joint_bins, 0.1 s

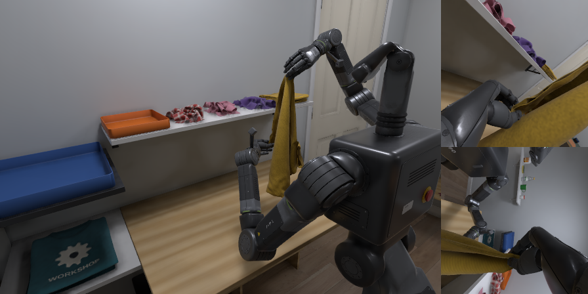R joints 103 30 -38 84 120 -88 -72, 413 -63 1401, 54 54 -65, -66 75 7, 0, tips 14 36 125, 20 49 125, 4 49 126, -13 47 122, -28 49 109. L joints 28 13 -18 115 60 -56 63, 468 -21 1109, -8 -99 -14, -100 8 0, 1, tips 16 -37 124, 21 -55 125, 4 -50 126, -12 -47 122, -28 -52 109. Torso joints 319. Base. Camera -305 694 1493, 81 -47 -35, -52 -85 -5

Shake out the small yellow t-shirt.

128 128 128 128 128 128 128 0 128 128 128 128 128 128 128 128 128 128 128 128 128 128 128 128 128 128 128 128 128 128 1 128 127 128 128 129 128 128 128 128 128 128 128 128 128 128 128 128 128 128
